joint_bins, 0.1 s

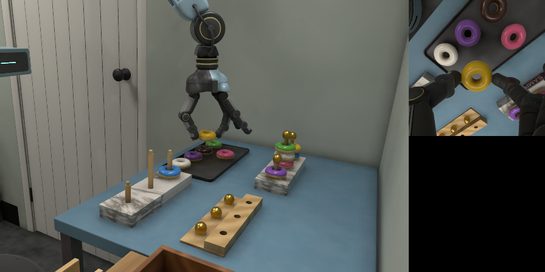R joints -11 48 10 92 -12 37 -7, 764 234 114, 5 2 -100, 82 57 5, 48, tips 0 -37 176, 30 109 168, 0 34 178, -30 112 168. Torso joints 595. Camera 1001 -639 367, -26 92 -28, 96 28 5

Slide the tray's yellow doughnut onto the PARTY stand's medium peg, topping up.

134 123 129 136 128 126 123 56 128 128 128 128 128 128 128 128 128 128 128 128 128
